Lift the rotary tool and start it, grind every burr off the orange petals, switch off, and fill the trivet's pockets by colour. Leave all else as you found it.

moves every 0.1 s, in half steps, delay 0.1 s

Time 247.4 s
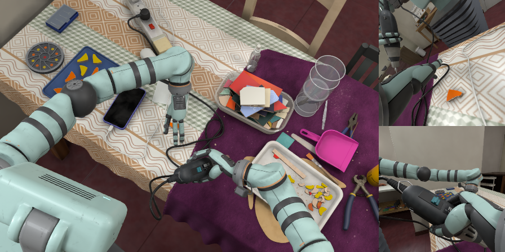C564 R524750336421558480463482591025t511516604i517557607m502550605e580703258 L515782385500600500487500599003t547420571i524390591m503419606e451730374

Li500510505m501514466
Lt493504501i500507503
Lt498502500m500500494
Lt500502500m500500495
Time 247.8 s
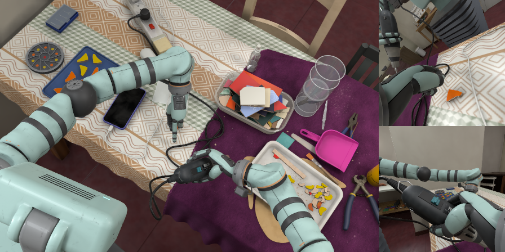C564 R524750336421558480463482591025t511516604i517557607m502550605e580703258 L515782385500600500487500599000t528433579i524406601m505467558e451730374

L494496500500494503500
L493496504500486506500t500501500
L488496508498476510500
L485496510496464514500
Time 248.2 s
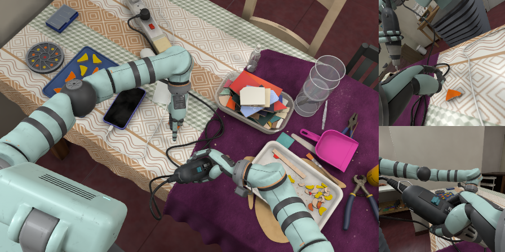C564 R524750336421558480463482591025t511516604i517557607m502550605e580703258 L514782386498600499482500598000t528434579i524408602m505467554e451730374

L482496513494456518500
L480496514496454520500
L482496516496454520500
L480494517494454518500
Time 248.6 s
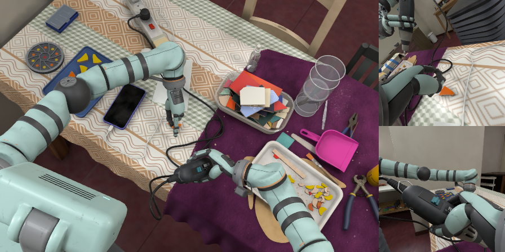C564 R524750336421558480463482591025t511516604i517557607m502550605e580703258 L511782389486599493453499588000t528434579i524408602m505467553e447730376

L480496517494454518500e482490510
L479496515496454520500e482490510
L482494516496454520500
L483496514496458517500
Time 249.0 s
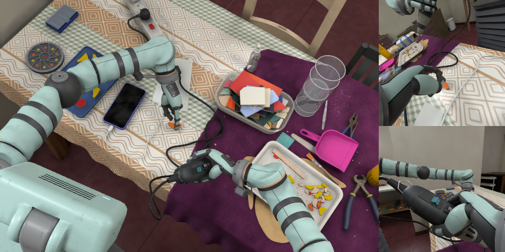C564 R524750336421558480463482591025t511516604i517557607m502550605e580703258 L507782393475595483426493566000t528434579i524408602m505467553e441728379

L487498509496470511500
L488496505498480507500
L493496501498490504500
hold
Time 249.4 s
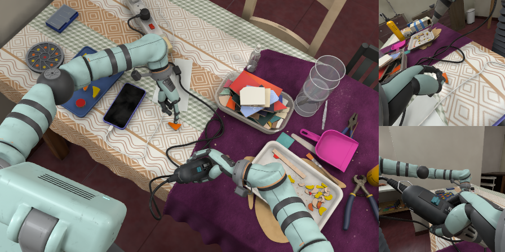C564 R524750336421558480463482591025t511516604i517557607m502550605e580703258 L504782395471592473413487547000t528434579i524408602m505467553e437727381

hold
hold
hold
hold
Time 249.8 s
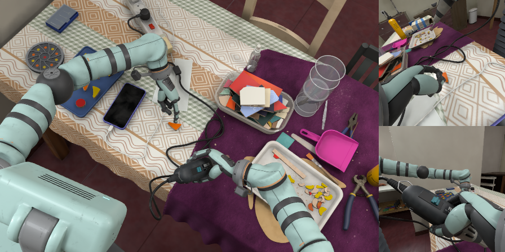C564 R524750336421558480463482591025t511516604i517557607m502550605e580703258 L504782395471592472412486546000t528434579i524408602m505467553e437727381

hold
hold
R490496506501504502500 L500504497
R479500515503508503500 L502512496503504500500
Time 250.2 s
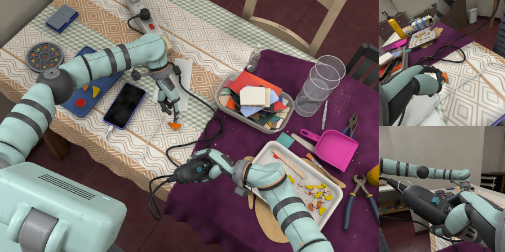C564 R524750336421558480463482591025t511516604i517557607m502550605e580703258 L504782395471592472412486546000t528434579i524408602m505467553e437727381

R463504531505514506500 L502516496
R451506544506520508500 L502516496
R441510550508524509500 L499514498
R436512554509526511500 L497512497500502500500
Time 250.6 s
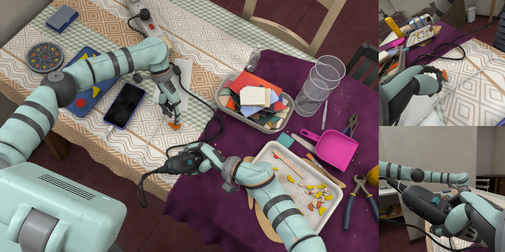C564 R515752345416554492476476594025t511516604i517557607m502550605e578710263 L505786395471592474413486547000t528434579i526407602m505467553e440729379

R436512557509526511500 L497514497i498501501
R439512557509526511500 L499516496i497502501
R442514555508524509500 L497512497i496504502
R446516551508520509500 Li493506503
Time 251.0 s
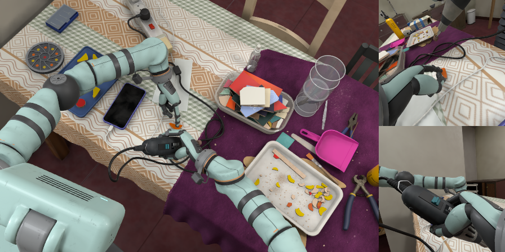C564 R503755356413548509493470595025t511516604i517557607m502550605e574721269 L505787396472592473413488548000t528434579i529403600m505467553e441730378

R458518543505514506500 Li493507503
R469520534503510503500 Li492508503
R476520528
R483520523 Li491508503
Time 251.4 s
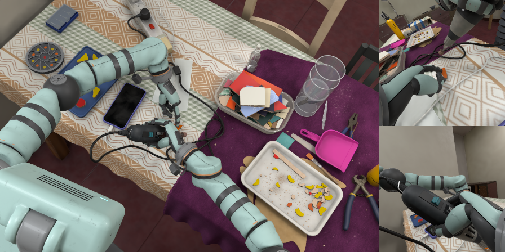C564 R493760367412543520505467594025t511516604i517557607m502550605e565736276 L505787396473592472413489548000t528434579i529404600m505467553e441731378

R487514516 Li492508503
R492508509 Li492510504
Li491511504
R500496500 Li491512505
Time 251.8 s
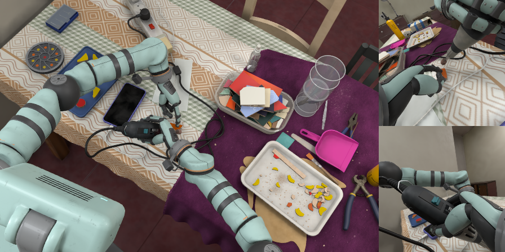C564 R490764371412543521505466594025t511516604i517557607m502550605e562738278 L505787395473592472413489548000t528434579i528404600m505467553e441731378

R500496500
R500496500 Li490511504
Li490513504
hold
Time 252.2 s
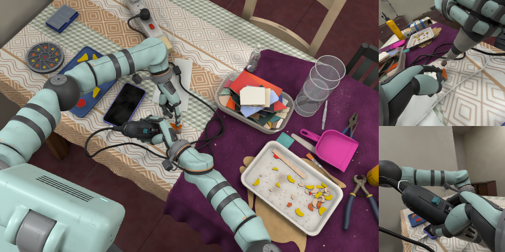C564 R490764371412543521505466594025t511516604i517557607m502550605e562738279 L505787395473592472413489548000t528434579i527405601m505467553e441731378

Li490514504
R503494500 Li489514504
Li489515504
R501496502 Li489515504
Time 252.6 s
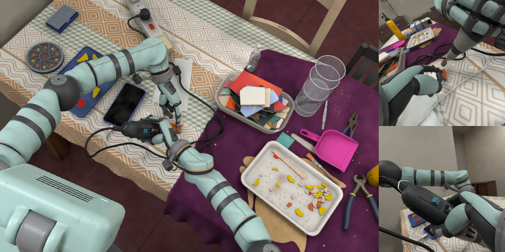C564 R490764371412543521505466594025t511516604i517557607m502550605e562738279 L505787395473592472413490549000t528434579i526405601m505467553e441731378

Li489516504
hold
Li489517504
R498500501499502498500
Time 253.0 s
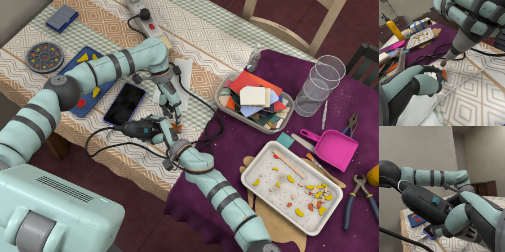C564 R490764371412543521505466594025t511516604i517557607m502550605e562738279 L505786395473592472413490549000t528434579i526406601m505467553e441731378

R498504507497506497500
R496508511496508495500 Li489517505
R493510514495508494500 Li489518505
R495508512496508495500
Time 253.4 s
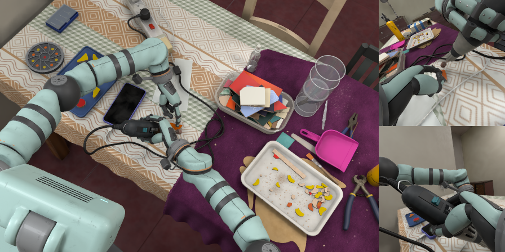C564 R490765372414545523508467594025t511516604i517557607m502550605e561738279 L505786395473592472413490549000t528434579i525406601m505467553e441731378

R496504508 Li489517504
R497500503
R498498501
hold
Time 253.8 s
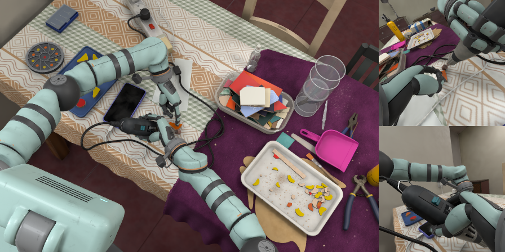C564 R489767374415547525511469594025t511516604i517557607m502550605e560739281 L505786395474592472413490549000t528434579i523407602m505467553e441730378

Li491516503
hold
Li492516503
hold
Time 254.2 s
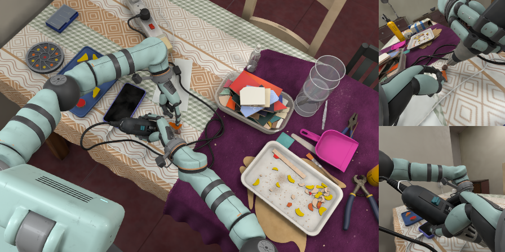C564 R489768374415547525511469594025t511516604i517557607m502550605e560739281 L505786395474592472413490549000t528434579i523408602m505467553e441730378

hold
hold
R501494502498498501500
Li493516504
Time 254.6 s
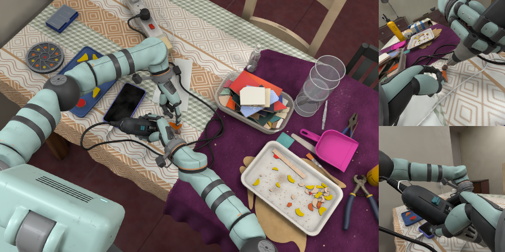C564 R489767374415547525511469594025t511516604i517557607m502550605e560739281 L506786395474592472413490549000t528434579i523408602m505467553e441730378

hold
hold
R500496500
hold
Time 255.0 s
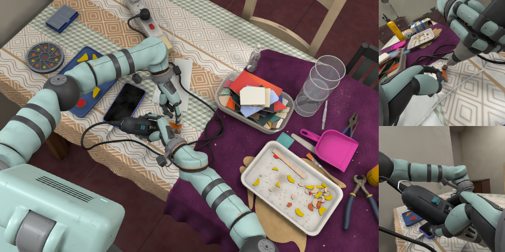C564 R489767375415546524510469595025t511516604i517557607m502550605e560739281 L505786395474592472413490548000t528434579i523408602m505467553e441730378

R499498498
hold
hold
R497496500 Li493516503
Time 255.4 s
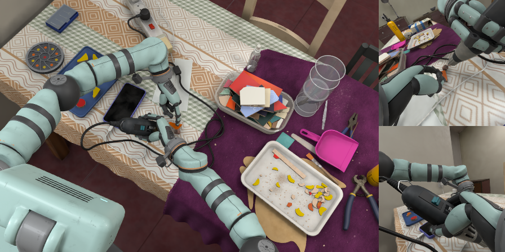C564 R489767374415546524510469595025t511516604i517557607m502550605e560739281 L505786395474592472413490548000t528434579i523408602m505467553e441730378

hold
hold
hold
Li494516504
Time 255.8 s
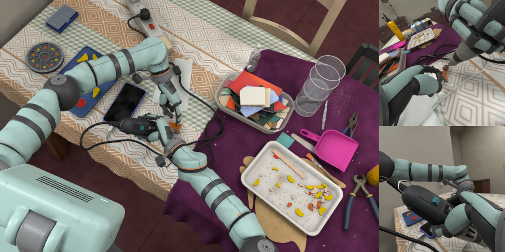C564 R488767374415546524510469595025t511516604i517557607m502550605e560739281 L506786395474592472413490548000t528434579i523408602m505467553e441730378

hold
hold
hold
hold
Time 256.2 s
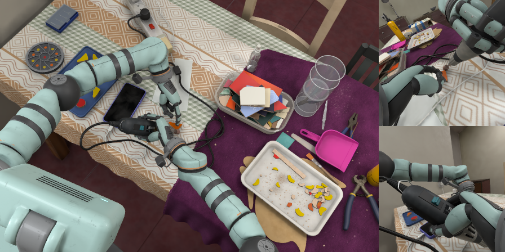C564 R488767374415546524510469595025t511516604i517557607m502550605e560739281 L506786395474592472413490548000t528434579i524408602m505467553e441730378

hold
hold
hold
R501498502
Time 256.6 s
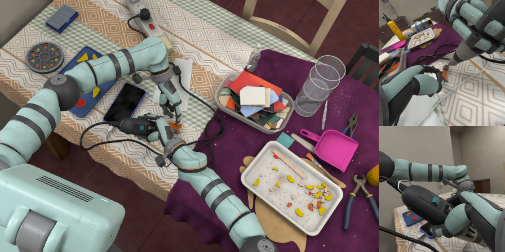C564 R488767374415546524510469595025t511516604i517557607m502550605e560739281 L506786395474592472413490548000t528434579i524408602m505467553e441730378

hold
hold
hold
hold
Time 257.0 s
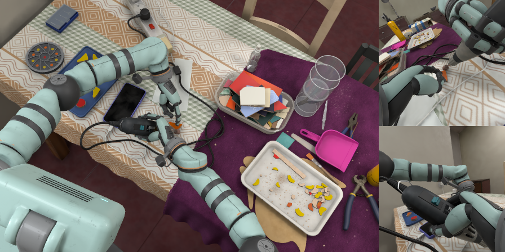C564 R488767375415546524510469595025t511516604i517557607m502550605e559739281 L506786395474592472413490548000t528434579i524408602m505467553e441730378

R503496500
Li494515504
hold
hold
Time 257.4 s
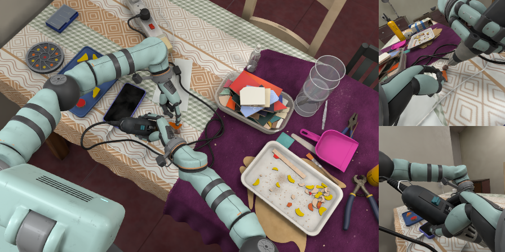C564 R489767375415546524510469595025t511516604i517557607m502550605e560739281 L506786395474592472413490548000t528434579i524408602m505467553e441730378

hold
hold
R501496502
hold
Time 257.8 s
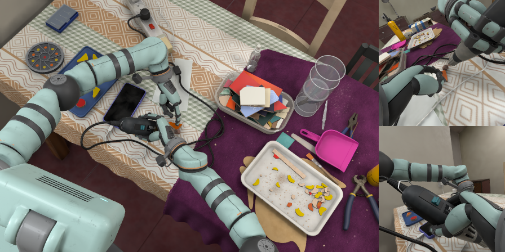C564 R489767375415547524510469595025t511516604i517557607m502550605e560739281 L505786395474592472413490548000t528434579i524408602m505467553e441730378

R500494503
hold
hold
hold
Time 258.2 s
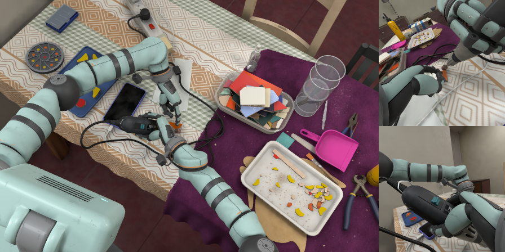C564 R489767375415547524510469595025t511516604i517557607m502550605e559738282 L505786395474592472413490548000t528434579i524408602m505467553e441730378

hold
hold
R501496502
hold
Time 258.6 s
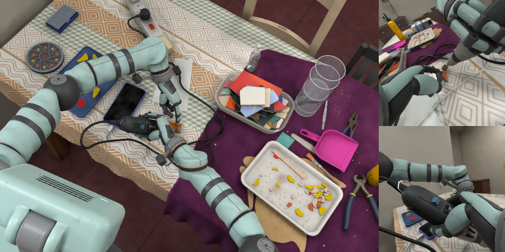C564 R489767375415547524510469595025t511516604i517557607m502550605e559738282 L505786395474592472413490548000t528434579i524408602m505467553e441730378

Li494515503
hold
hold
hold
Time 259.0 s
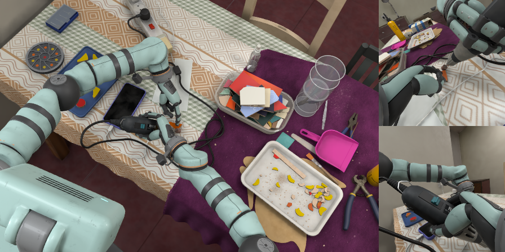C564 R489767375415547524510469595025t511516604i517557607m502550605e559738282 L506786395474592472413490548000t528434579i524408602m505467553e441730378

R503498500
hold
R502496499499498498500
R500496497500496500500
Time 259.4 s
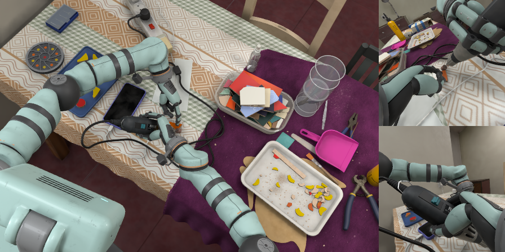C564 R489767375415547524510469595025t511516604i517557607m502550605e559738282 L506786395474592472413490548000t528434579i524408602m505467553e441730378

hold
R502496499500498500500
R503496497499496498500 Li494515504
hold
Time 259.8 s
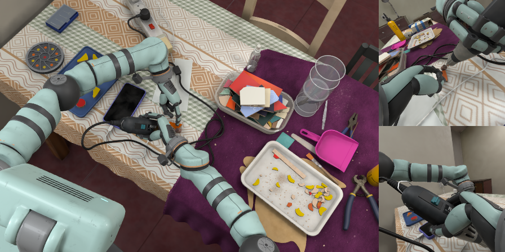C564 R489767375414546523508469595025t511516604i517557607m502550605e560738282 L506786395474592472413490548000t528434579i524408602m505467553e441730378

R502498499500498500500
R503498497500496500500
hold
R502496499500498500500 Li493515504
